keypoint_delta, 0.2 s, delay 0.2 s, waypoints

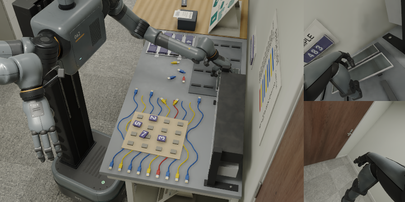R -298 815 614, -1 100 0, 31 0 -95, 96, tips 17 -13 122, 29 106 123, 6 107 125, -18 107 121. L 355 1267 1358, 1 100 1, -100 1 3, 25, tips 17 -18 107, 27 -75 109, 6 -44 71, -13 -40 63. Base. Camera 1296, -1 73 68, 100 1 0

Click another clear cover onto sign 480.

R499500501498500498500500499 L445468565515500498486500499t500494499i499506498m500500496r500500496
